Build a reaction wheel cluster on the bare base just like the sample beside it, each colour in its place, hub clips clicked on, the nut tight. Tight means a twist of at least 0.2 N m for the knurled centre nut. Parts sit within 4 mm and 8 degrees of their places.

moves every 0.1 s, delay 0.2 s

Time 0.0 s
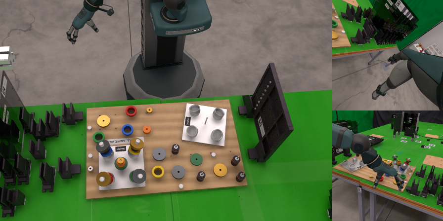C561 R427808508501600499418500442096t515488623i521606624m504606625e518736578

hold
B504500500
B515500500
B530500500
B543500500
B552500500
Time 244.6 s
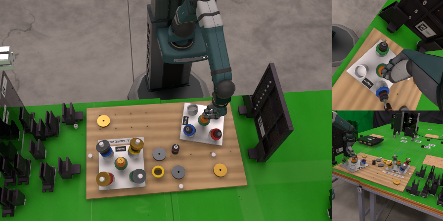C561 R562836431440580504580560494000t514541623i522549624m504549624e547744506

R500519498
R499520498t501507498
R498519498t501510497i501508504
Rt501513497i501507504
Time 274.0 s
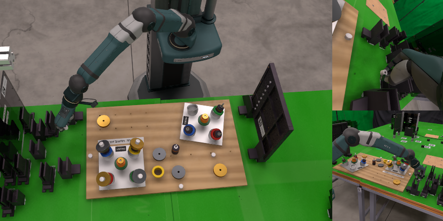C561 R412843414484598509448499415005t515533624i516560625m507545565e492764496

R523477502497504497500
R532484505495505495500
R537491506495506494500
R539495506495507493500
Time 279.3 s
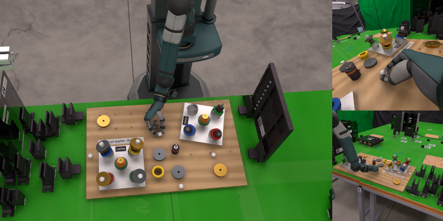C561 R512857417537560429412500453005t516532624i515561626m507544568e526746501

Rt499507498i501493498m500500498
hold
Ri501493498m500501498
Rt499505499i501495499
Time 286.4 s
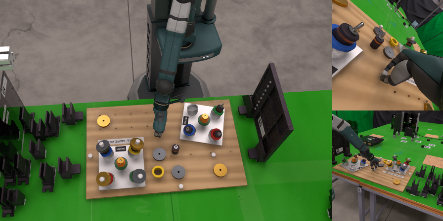C561 R513856416496600500484499401005t515531624i516559625m506543569e530743508

R503501500500486510500
R502501501499487510500
R502501501499487510500
R502501501498486511500
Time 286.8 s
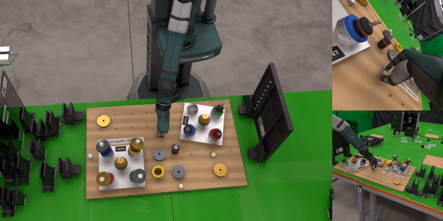C561 R513856416481598498505499400005t515531624i516559625m506543569e530742508

R502501501497486511500
R502501501497487511500
R502501501496487511500
R502502502496488512500
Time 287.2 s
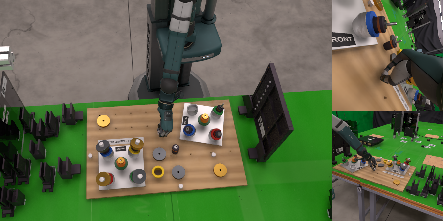C561 R513856416466593490526499403005t515531624i516559625m506543569e531742508

R502502502495488511500
R502502502494489511500
R501501502494491510500t502504499
R501501501495492509500
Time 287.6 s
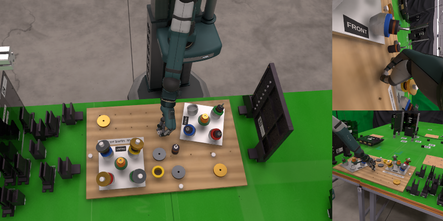C561 R514856417453585477543499410005t514531624i516559625m506543569e532742509

R501501501497495506500
hold
hold
R500498499
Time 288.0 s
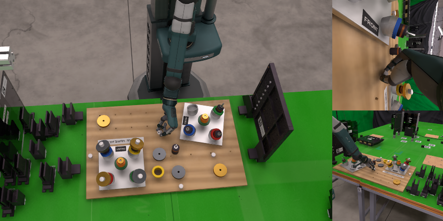C561 R514856417446578467552500414005t515531624i516559625m506543569e532742509

R500496499500501499500
R500494499503505494500
R499494498506509490500
R499496497507511488500
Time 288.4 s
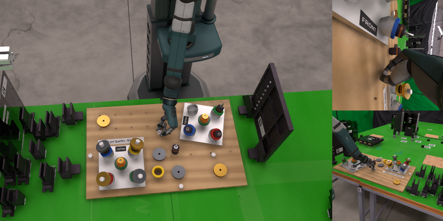C561 R514856417447578468551499414005t516531624i516559625m506543569e532742509

R499498498506512487500
R499499498505513487500
R499499498505513488500
R499499498504513488500
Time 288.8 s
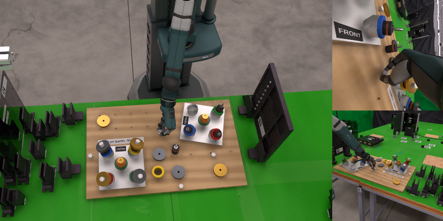C561 R514854416459590484535499406005t516531624i516559625m506543569e532741510

R499499498503514488500
R499499498502514489500
R499500499502514489500
R499499499501514489500
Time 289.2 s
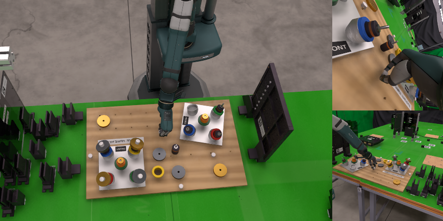C561 R514854416472596494517499402005t516531624i516559625m506543569e531742509

R499499499500514489500
R499500500500515489500
R499500500500515489500
R498500500499515490500
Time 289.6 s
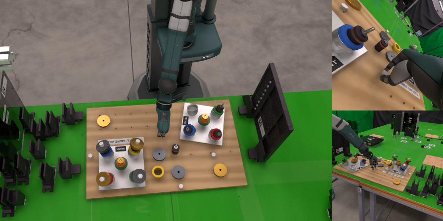C561 R515854416490600500493499400005t516531624i516559625m506543569e531742509

R498500500498515490500
R499500501497515490500
R500500501496514490500
R499500501496514490500
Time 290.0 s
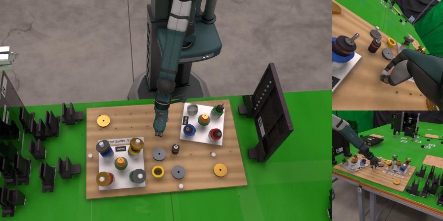C561 R515854416506600498470500405005t516531624i516559625m506543569e530742509

R499500501496515490500
R499501502495514490500
R499501502494514490500
R499501502493514490500
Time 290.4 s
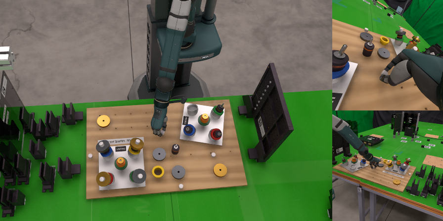C561 R515854416520597488450500413005t516531624i516559625m506543569e530742510

R500501502493513490500
R500501502492513490500
R500501502491513490500
R500502502490512490500
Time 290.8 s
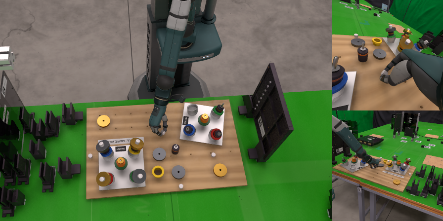C561 R516854416530591473433499425005t516531624i516559625m506543569e530741511

R500502502489511490500
R500502502489510490500
R501502502488509490500
R501502502487509490500
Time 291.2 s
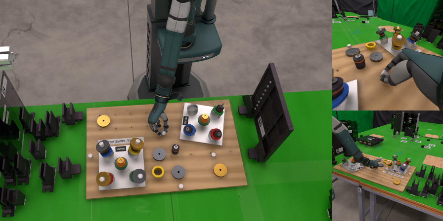C561 R516854416536580453421499438005t516531624i516559625m506543569e530742510

R501503503486508491500
R500503502486507491500
R501503502486506491500
R501504501491504494500
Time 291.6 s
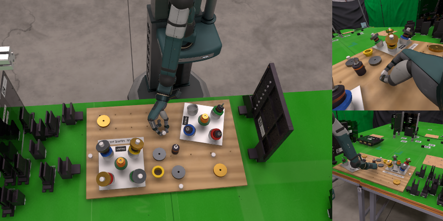C561 R516855416539563433414499449005t516531624i516559625m506543569e529744505

R500505500
R500505500
R500504500
R500503500
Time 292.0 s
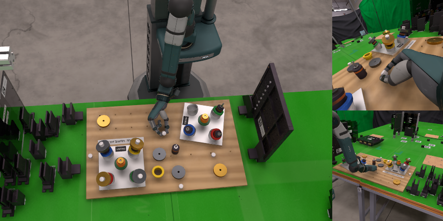C561 R517856416540553425412500453005t516531624i516559625m506543569e527747499

hold
R499501501
R499501502
hold
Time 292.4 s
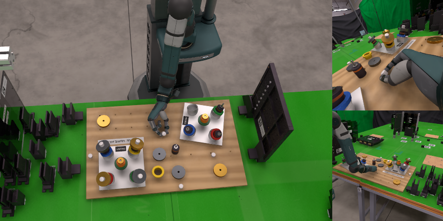C561 R516857416540553425412500453005t516531624i516559625m506543569e527748497

hold
hold
Rt500502500i500498500
Rt499500500i500499500
Rt500498500i500502500
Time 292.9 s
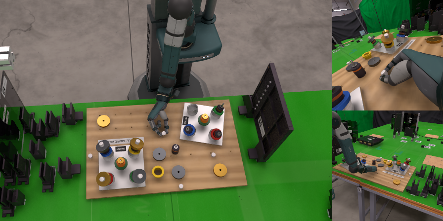C561 R516857417540553425412500453005t516531624i516559625m506543569e527748497

Rt500496500i499505500
Rt500493500i500510500m500500502
Rt499493500i499511500
Rt498493500i499510500m500499503
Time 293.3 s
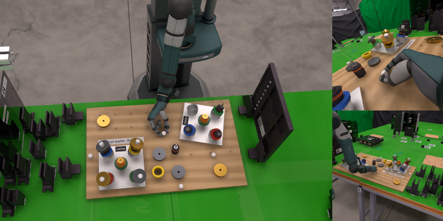C561 R516857417540553425412500453008t516529624i516560625m506543569e527748498

Ri499507499m500500502
Rm500500502
Rt499500500m500501503
Rt499506499i500496500m500500501
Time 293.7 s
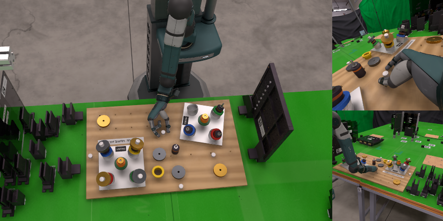C561 R516857417540553425412500453018t516523624i515569625m506543571e527748498

Rm500500498
hold
Rm500500497
Ri500498500m500500498
